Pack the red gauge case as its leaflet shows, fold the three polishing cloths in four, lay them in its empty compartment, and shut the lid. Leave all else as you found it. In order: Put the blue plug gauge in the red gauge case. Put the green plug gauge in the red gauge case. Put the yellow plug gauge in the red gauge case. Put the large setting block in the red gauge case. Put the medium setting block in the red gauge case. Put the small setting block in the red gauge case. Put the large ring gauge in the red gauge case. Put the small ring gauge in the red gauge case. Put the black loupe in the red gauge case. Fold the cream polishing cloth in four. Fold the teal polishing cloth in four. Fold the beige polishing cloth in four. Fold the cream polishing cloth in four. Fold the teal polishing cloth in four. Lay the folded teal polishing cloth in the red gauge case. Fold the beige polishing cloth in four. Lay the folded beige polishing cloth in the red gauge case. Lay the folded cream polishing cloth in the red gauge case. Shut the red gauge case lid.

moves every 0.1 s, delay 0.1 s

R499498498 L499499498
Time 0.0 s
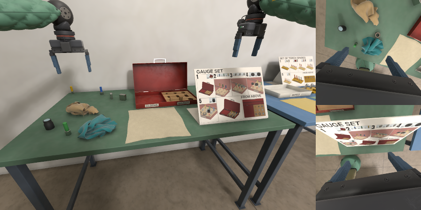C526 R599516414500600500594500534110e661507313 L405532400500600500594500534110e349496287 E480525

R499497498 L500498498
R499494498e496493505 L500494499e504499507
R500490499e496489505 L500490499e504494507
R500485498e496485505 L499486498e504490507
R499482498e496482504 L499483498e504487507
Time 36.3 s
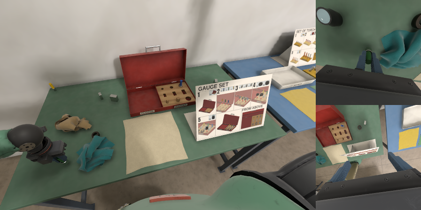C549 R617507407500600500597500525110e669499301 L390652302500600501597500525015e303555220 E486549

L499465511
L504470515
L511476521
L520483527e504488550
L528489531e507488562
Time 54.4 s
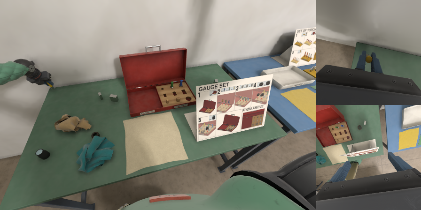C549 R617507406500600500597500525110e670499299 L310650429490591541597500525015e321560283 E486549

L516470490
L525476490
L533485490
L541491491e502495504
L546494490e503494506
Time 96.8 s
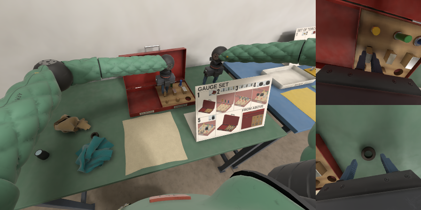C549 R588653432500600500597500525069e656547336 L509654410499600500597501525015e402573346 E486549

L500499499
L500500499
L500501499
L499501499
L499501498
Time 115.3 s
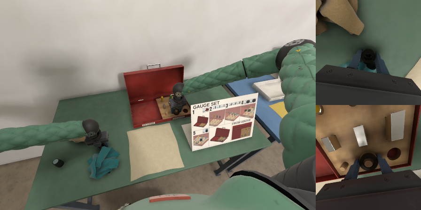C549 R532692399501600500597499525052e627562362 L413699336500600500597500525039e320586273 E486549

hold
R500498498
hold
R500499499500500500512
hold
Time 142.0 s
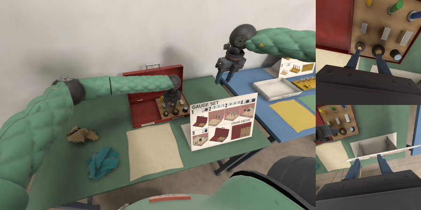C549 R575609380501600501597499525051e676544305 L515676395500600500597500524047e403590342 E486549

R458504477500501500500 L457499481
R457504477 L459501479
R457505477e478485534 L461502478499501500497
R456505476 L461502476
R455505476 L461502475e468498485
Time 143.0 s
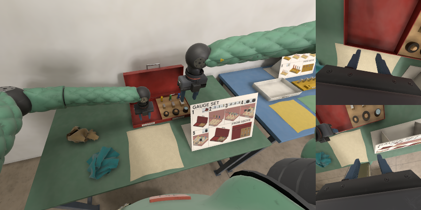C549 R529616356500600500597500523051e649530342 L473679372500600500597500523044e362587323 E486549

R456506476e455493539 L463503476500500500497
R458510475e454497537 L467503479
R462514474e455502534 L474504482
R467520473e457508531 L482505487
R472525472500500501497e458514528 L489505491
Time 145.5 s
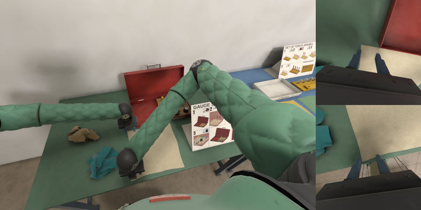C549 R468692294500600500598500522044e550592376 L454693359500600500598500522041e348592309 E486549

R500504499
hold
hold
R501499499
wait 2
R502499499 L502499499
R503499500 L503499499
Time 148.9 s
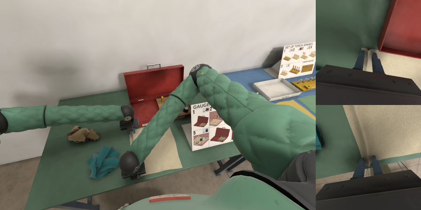C549 R469699295500600500598500522021e551595376 L455699360500600500598500522022e350595310 E486549

hold
R502503499500500500493 L501501499500500500494
hold
hold
R501503499500500500496 L500501498500500500496
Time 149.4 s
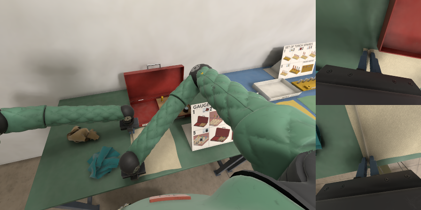C549 R469699295500600500598500522010e551595376 L455699360500600500598500522010e350595310 E486549

hold
R501503499500500500497 L501502499500500501497
hold
hold
hold
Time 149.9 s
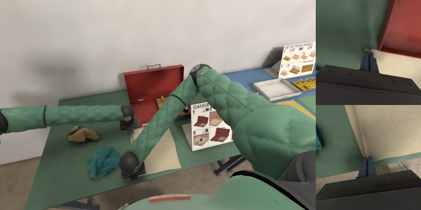C549 R469699295500600500598500522002e551595376 L455699360500600500598500521002e350595310 E486549

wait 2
R503500499 L501499499500499500500
R504498500 L503496499
R506493500 L506491500e504496505
R509488501 L509486501e505493508
R512484501500499500500 L512483501500500500500e507494509
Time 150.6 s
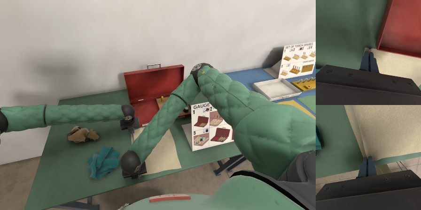C549 R471696295500600500598500522002e554593376 L457696360500600500598500522002e351594311 E486549

R515482501 L515482501
R516482503500500499500 L516481503
R517483503 L517483504
R518484503 L518484504
R519485503 L519485503
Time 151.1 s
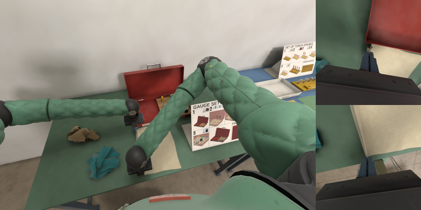C549 R479687297500600500597500522002e561586378 L465687362500600500597500522002e355591316 E486549

R520488503 L520487503e515497513
R520489503 L521488504e516497514
R521489504 L521489504
R521491504e525484501 L521491504
R522494504e526486499 L521493504
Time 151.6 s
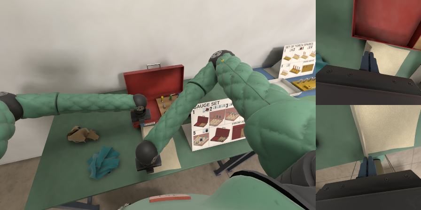C549 R490681299500600500597500522002e573579379 L476681364500600500598500522002e363590323 E486549

R521499504 L521498504
R521502503e535502493 L521502503
R521505503e542511489 L521505504
R521508503e541512488 L521507504
R521510503e540513486 L521509503
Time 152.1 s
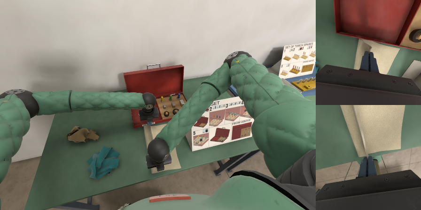C549 R501683302500600499597500522002e591582374 L487683367500600500598500522002e373593328 E486549

R519511503e541515484 L519511503
R517513503e534512485 L517513503
R515514502e530512485 L515514503
R514515502e531514483 L514514502
R513514501e525510486 L512513502
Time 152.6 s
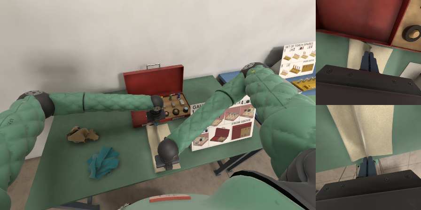C549 R510691304501600500597500522002e608591365 L496691369500600500598500522002e382598331 E486549

R511511501e517502492 L510511501
R507508500 L507507500
R504505500 L504504500
L501501500
hold
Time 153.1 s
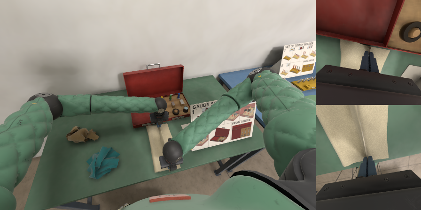C549 R514695305500600500597500522002e613592363 L500695370500600500598500522002e386601332 E486549

hold
hold
hold
R499499498 L498498499
hold
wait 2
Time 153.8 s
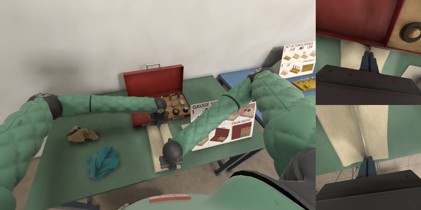C549 R514695305500600500597500522002e613592363 L500695370500600500598500522002e386601332 E486549

R500500499 L501500499
R501501499 L502502500
R503503499e508502495 L504503500
R504504499e513505492 L506504500
R504503499e514505491 L505503500
R503501499e512504492 L503503500
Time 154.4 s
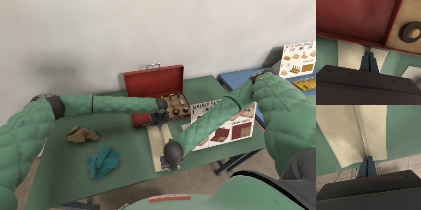C549 R516697305500600500598500522002e617595360 L502697370500600500598500522002e388602333 E486549

Re507503495 L501501499
R499500499
hold
hold
R500500498500500500510 L499499499500499499510
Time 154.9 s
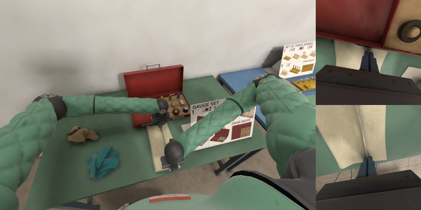C549 R516697306500600500597500522002e619596358 L502697371500600500598500522002e389603333 E486549

R500499498500500500504 L500499499500499499504
R500499498500500500509 L500499499500500500509
R499499499
L499499499
hold
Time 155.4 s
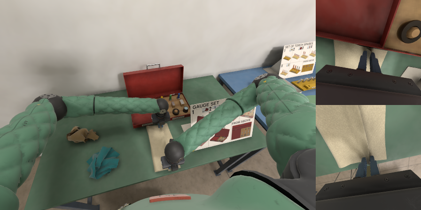C549 R516697305500600500598500522011e619596358 L502697371500600500597500523011e388603332 E486549

R499499499500500500508 L499499498500500500508
hold
R500499499500500500506 L500498499500500500506
hold
R501498499 L501498499
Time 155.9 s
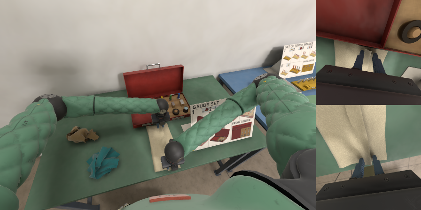C549 R516697305500600499598500522025e619596358 L502697371500600500597500523025e389603332 E486549

R504497499 L504497500
R507496500500500500504 L506495501500500500504
R508495500 L508494501
R508494501 L509494500
R508492501 L508493500e509497505
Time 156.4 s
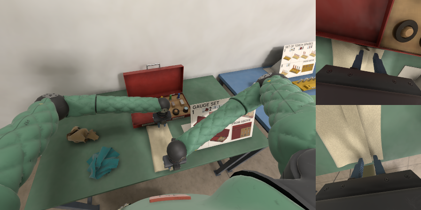C549 R519696306500600499597500522029e624594356 L506696371500600499597500523029e392603334 E486549

R507490501501500500506 L506490500500500500506
R506486500 L505485500
R505482500500500499505 L505480500500500500505
R505479500 L505478500
R504479499e509482500 L504479500
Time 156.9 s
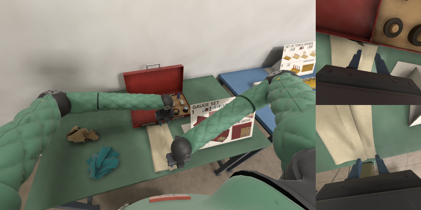C549 R523689307500600500598500522040e629588355 L509689372500600499597500523040e393599336 E486549

R504482499e509483500 L503482500
R502487500 L502486500
R501493499 L501493499
hold
L500498499
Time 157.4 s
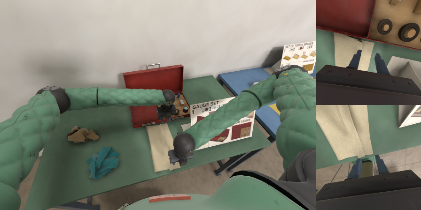C549 R525682307500600500598500522040e631584355 L510683373500600499597500523040e393597337 E486549

hold
R499499499
R496502500 L497501496
R492506503500500500503 L494505492501500500503
R487510506 L490510488
R484514508 L487514485e491507494
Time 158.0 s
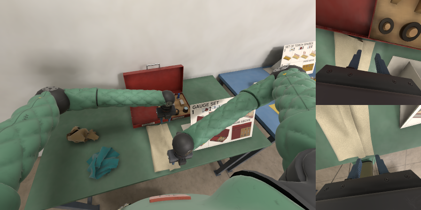C549 R522684309500600500598500522043e627586357 L509684371500600500597500523043e391598336 E486549

R484516507 L487515485500501499500e492507494
R486516505501500501500 L490515487
R489516503 L492516490
R493515500 L494515495
R496513498500500500500 L496512498
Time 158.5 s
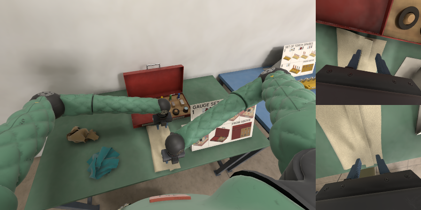C549 R516693312500600500598500522043e621592359 L504693365501600500598499522043e388602332 E486549

R497510498 L497511498
R498506499 L499507498
R501502499 L501502499
R504500499 L504499500
R508499500 L508498501
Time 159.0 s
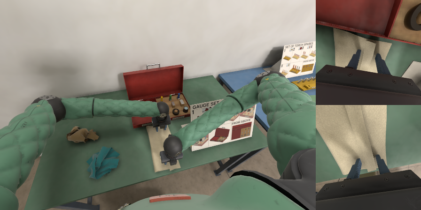C549 R516698312500600500598500522043e621593358 L504698365501600500598499522043e388604332 E486549

R510499501 L510498501
R510499501 L510498501e513500505
R510499501 L510499502
R510499501e509490498 L510498502
R510499501e510491497 L509499501
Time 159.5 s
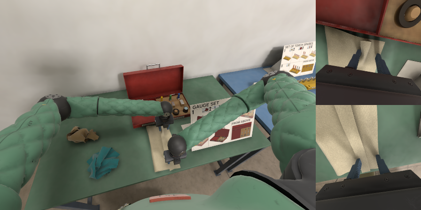C549 R521698313500600500598500522043e626591356 L509698366501600500598499522043e393605334 E486549

R509498502 L509498501
R510499501 L510498501
R511499501e516498489 L511498501
R511499501e519501486 L511499501
R510499501e518501486 L510499501
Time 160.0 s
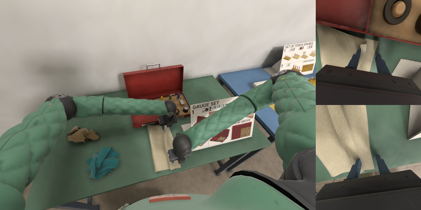C549 R527698314500600500598500522043e634589351 L515698367501600500598499522043e399605335 E486549

R510499501e515498489 L510498501
R510499501 L510498502
R509497501 L509497501
R508495501 L508494501
R506490500 L505489500
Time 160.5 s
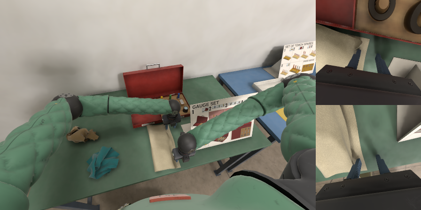C549 R532697316500600500598500522043e641587346 L520697369501600500598499522043e403606337 E486549

R503485499 L502483499e505491505
R501481499 L501478499
R500480499 L501477499
R499483499 L500481498
R499487499 L500485499
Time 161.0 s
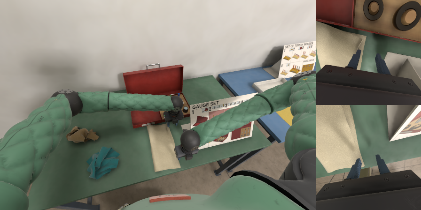C549 R533689316500600500598500522043e644583345 L522688369501600500598499522043e403601339 E486549

R500493499 L500491499
hold
hold
hold
hold
R503497499 L497498497501502500500
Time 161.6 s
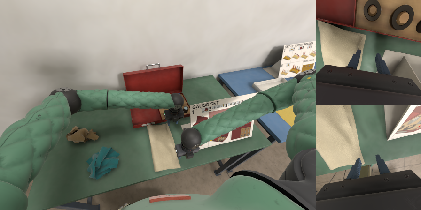C549 R534687316500600500598500522043e644582344 L522685369501600500598499522043e402600339 E486549

R509494499 L495498494501504500500
R517491499 L492497491500507500500
R523490500 L490496487500510501500
R530487501 L487496484500514501500
R534485500e540483456 L486496482500516500500e489492500
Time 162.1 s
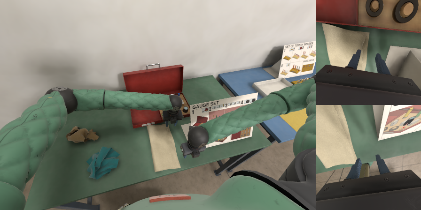C549 R544683317500600500598500522043e656575333 L517685364500600501600500506043e398598338 E486549

R535484500e540483452 L485496481500516500500e487491499
R535485501 L485496480500516500500e489492499
R530487501 L487497480500516501500
R525491502 L490498479500517501500
R521494502 L493499478500517501500
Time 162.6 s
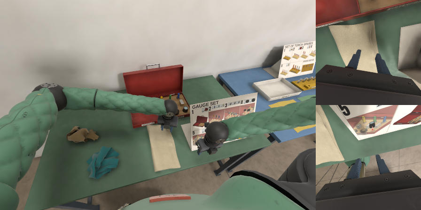C549 R561676319499600500598501522043e674566310 L511683354499600501597501475043e391593338 E486549

R516496501 L496501477501516501500
R512496500 L498502475501516502500
R511497500 L499501475501516502497
R511497500 L500501475501516501500e507495504
R511498500 L500501475501517501500e507493505
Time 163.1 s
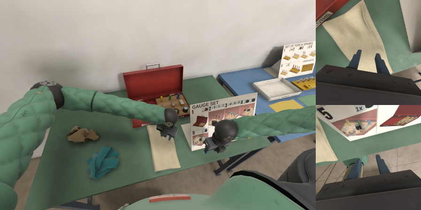C549 R569675319500600500598500522043e679563300 L510685341498600503585504447040e391590339 E486549

R511498500 L499501475501517501500
R511497500 L499501475502516502500
R510497501 L499502475502516502500
R510498501 L499502475501516501500
R511498500 L499502476501516501500
